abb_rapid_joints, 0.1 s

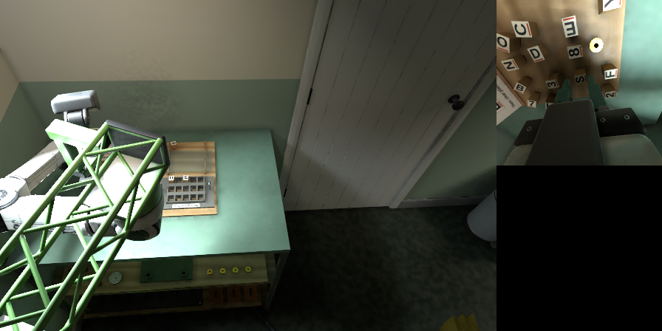R joints -110 87 111 100 -83 -70 76, 542 377 73, 0 0 -100, -92 -38 0, 33. Torso joints 500. Base. Camera -30 -364 1266, 59 14 -79, 31 -95 6
MoveAbsJ [-110.1,86.8,111.4,99.9,-82.9,-69.7,75.9], vmax, fine, tool0;
g_MoveTo 32.8;
Set_torso [500.1];
Set_base [0.0,0.0,0.0];

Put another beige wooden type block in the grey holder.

MoveAbsJ [-110.2,86.2,111.9,99.7,-82.1,-69.3,75.8], vmax, fine, tool0;
Set_base [-0.1,0.2,0.0];
